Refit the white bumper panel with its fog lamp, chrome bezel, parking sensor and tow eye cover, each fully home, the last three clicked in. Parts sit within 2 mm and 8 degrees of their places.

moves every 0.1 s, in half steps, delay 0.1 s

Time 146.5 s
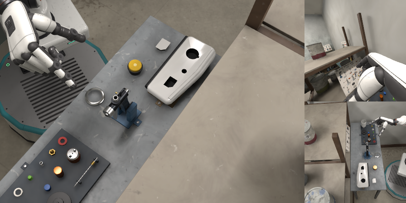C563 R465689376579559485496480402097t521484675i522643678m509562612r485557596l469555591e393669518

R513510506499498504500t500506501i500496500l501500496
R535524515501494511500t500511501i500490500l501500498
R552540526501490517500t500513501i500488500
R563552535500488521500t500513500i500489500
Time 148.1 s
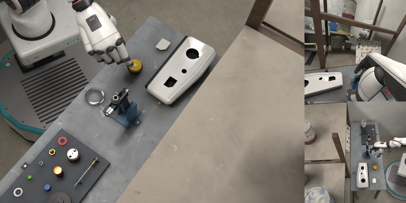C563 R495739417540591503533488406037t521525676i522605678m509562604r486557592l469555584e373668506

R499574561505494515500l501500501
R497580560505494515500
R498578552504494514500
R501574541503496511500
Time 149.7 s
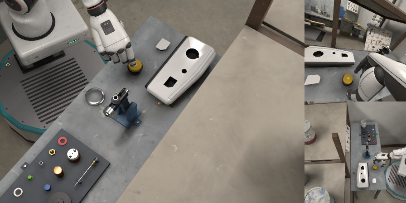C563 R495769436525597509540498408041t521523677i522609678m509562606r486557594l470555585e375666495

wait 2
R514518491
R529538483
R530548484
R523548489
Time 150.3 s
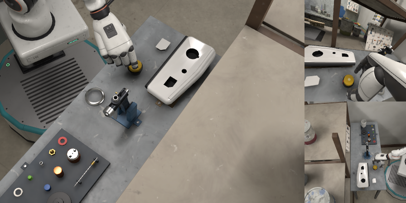C563 R498773434524597509540499408041t521523677i522609678m509562606r486557594l470555585e382664493

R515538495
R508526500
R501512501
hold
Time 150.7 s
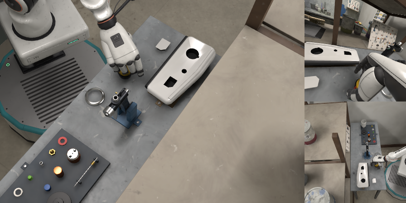C563 R503781433524597509540499408041t521523677i522609678m509562606r486557594l470555585e391663489

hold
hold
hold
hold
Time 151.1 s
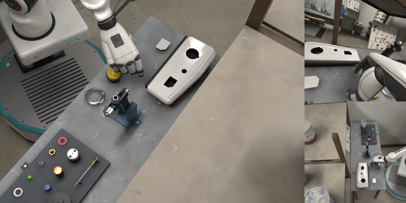C563 R502782433525597509540499408041t521523677i522609678m509562606r486557594l470555585e392663489

hold
R499500499
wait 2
R497494500
R493476499
R487456496
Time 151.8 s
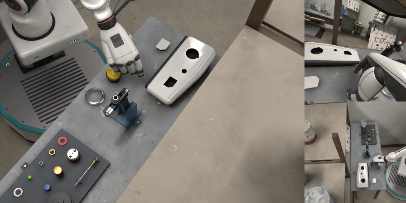C563 R502781433524597509540499408041t521523677i522609678m509562606r486557594l470555585e391663489

R476446500500502500500
R468452503
R472474504
R483498504499498501500
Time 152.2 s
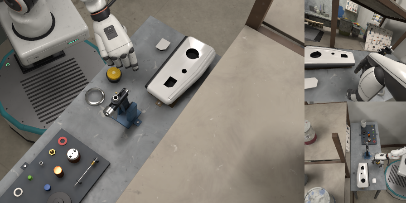C563 R497770433525596508539498408041t521523677i522609678m509562606r486557594l470555585e381664494

hold
hold
hold
hold
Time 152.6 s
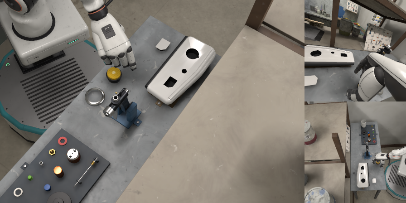C563 R496771433524597508540498408041t521523677i522609678m509562606r486557594l470555585e379665495

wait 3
R478494477500502503500
R458490454
R443488438500504503500
R434486430499506504500
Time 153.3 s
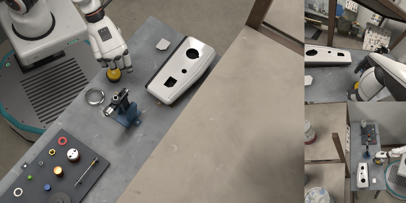C563 R491770429523597508539498408041t522523677i522609678m509562606r486557594l470555585e378665497

R435486428499506504500
R438486428497506503500
R445486426499506501500
R451484429500508500500
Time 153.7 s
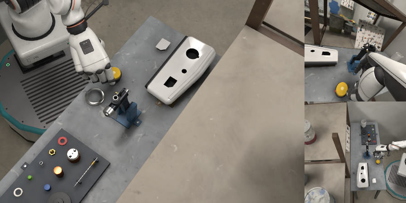C563 R478768413522597507535499406041t522523677i522609678m509562606r486557594l470555585e380666504

R455484424501508499500
R461484424501506496500
R470484422501504493500
R475482421501504493500
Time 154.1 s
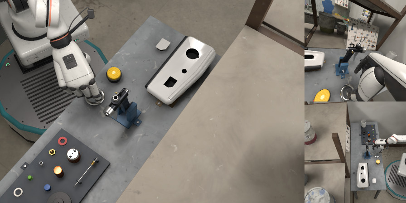C563 R468764397525597508531500405041t522523677i522609678m509562606r486557594l470555585e388665503

R480484417502502491500
R486486417502500489500
R490492416502498486500
R493496415503496484500
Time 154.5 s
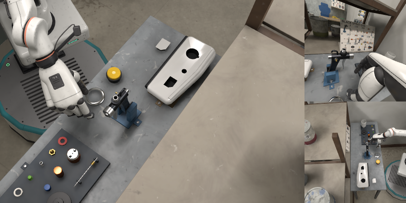C563 R465760379532594510530500405041t522523677i522609678m509562606r486557594l470555585e397662492

R495502410507494480500
R498508407507492477500
R497512414507490477500
R498514428506490478500
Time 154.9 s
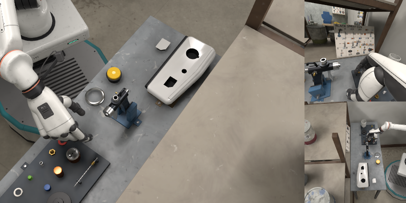C563 R464760360543588518536501407041t522523677i522609678m509562606r486557594l470555585e402664470

R498508460502496486500
R499502489
R502498504499502499500
hold
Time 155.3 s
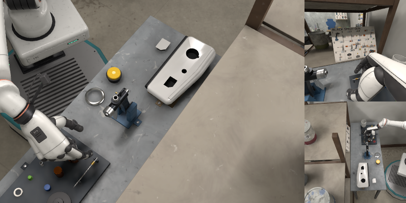C563 R464762349551583523541500409041t521523677i522609678m509562606r486557594l470555585e403667456

hold
hold
hold
hold
R500498503
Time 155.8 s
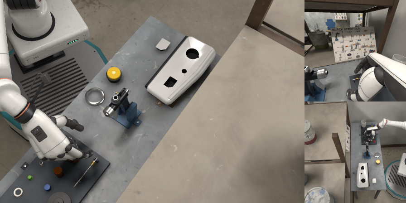C563 R464762350551583522540500408041t521523677i522609678m509562606r486557594l470555585e403667456

R500498506
hold
hold
hold
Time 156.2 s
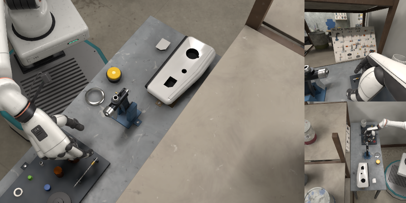C563 R464762350551583522540500408041t521523677i522609678m509562606r486557594l470555585e403667456

R499500528499494501500
R496502558497488506500
R494502581496484507500
R496504594495480509500
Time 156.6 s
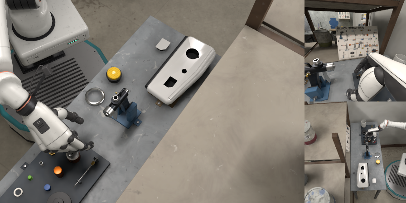C563 R464763359547585524545500411041t521523677i522609678m509562606r486557594l470555585e402666460

R498506601495478509500
R501506600495478509500
R504506600495478509500
R511506601495476509500
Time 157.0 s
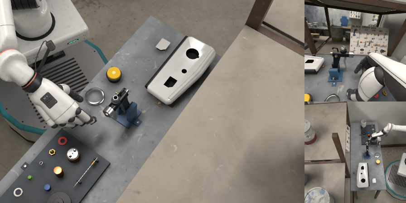C563 R463765380538589525558498419041t521523677i522609678m509562606r486557594l470555585e401663476

R518504600495476509500
R525504598495478509500
R533506597495476509500
R540508590495478506500
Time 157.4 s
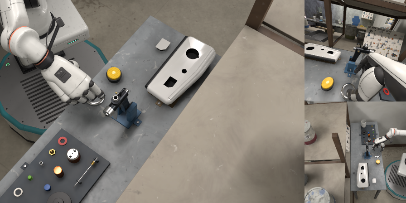C563 R468766402527593525571498429041t521523677i522609678m509562606r486557594l470555585e397662492

R540512579495482506500
R538516569496484504500
R526518545499488501500
R514518526
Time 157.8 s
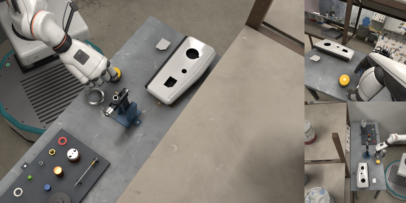C563 R476770418520595524579499439041t522523677i522609678m509562606r486557594l470555585e392664500

hold
R500502503
R500500500499500499500
hold
